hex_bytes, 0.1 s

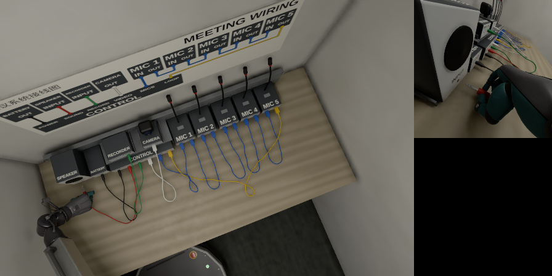R -561 1388 -9, -12 94 31, 92 -1 38, 0, tips 19 36 104, 19 58 103, 6 33 75, -8 29 70, -16 29 62. Base. Camera 1404, 0 98 18, 100 0 0

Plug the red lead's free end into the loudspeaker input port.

82080281A800800800FFF800800800800800800800800800800800800800800800800800800
